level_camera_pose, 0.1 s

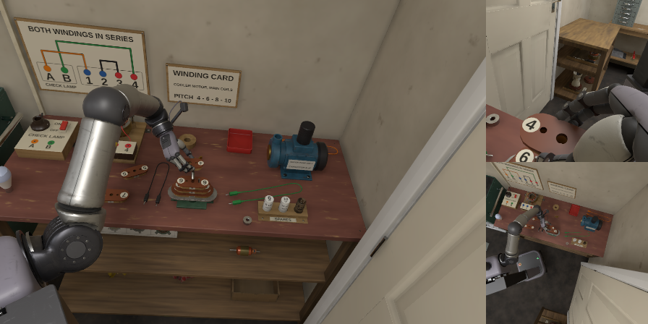R -76 744 718, 65 76 1, 2 -1 -100, 33, tips 13 16 104, 20 63 105, 5 60 105, -9 36 47. Base. Camera 921, 8 71 70, 99 -12 0
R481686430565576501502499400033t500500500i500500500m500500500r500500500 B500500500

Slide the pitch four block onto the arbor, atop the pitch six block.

R484688429566575499500499400018t502518496i498488497m500494499
